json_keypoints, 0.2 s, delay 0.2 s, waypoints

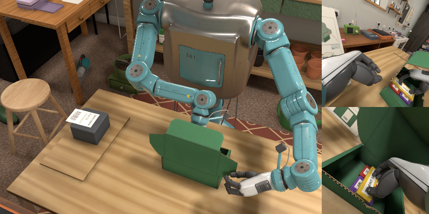R 515 117 762, 1 1 -100, 100 -1 1, 37, tips 16 21 124, 21 72 125, 4 74 125. L 621 267 858, -40 -72 -57, -89 44 8, 8, tips 15 -35 124, 21 -58 126, 4 -59 126. Base. Camera 1248 335 1728, -66 -32 -68, -42 91 -2
{"right": {"points": [514.1, 116.1, 882.0, 486.6, 117.1, 761.8, 543.5, 116.5, 762.2], "thumb": [15.7, 21.3, 123.7], "index": [21.2, 72.2, 125.3], "middle": [3.7, 74.1, 125.0]}, "left": {"points": [669.1, 353.3, 925.8, 608.0, 273.3, 859.0, 633.0, 260.9, 856.6], "thumb": [15.2, -35.1, 124.4], "index": [21.2, -57.8, 126.0], "middle": [4.0, -58.6, 125.7]}, "base": [0.0, 0.0, 0.000]}

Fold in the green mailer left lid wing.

{"right": {"points": [514.0, 116.7, 876.5, 485.7, 117.1, 756.3, 543.5, 116.6, 756.6], "thumb": [15.7, 20.4, 123.8], "index": [21.2, 73.1, 124.8], "middle": [4.6, 73.4, 124.9]}, "left": {"points": [661.9, 344.7, 926.1, 604.5, 262.9, 859.0, 622.4, 254.1, 857.4], "thumb": [15.2, -40.0, 124.4], "index": [21.2, -50.9, 125.9], "middle": [4.0, -52.8, 125.7]}, "base": [-0.4, 0.2, 0.000]}
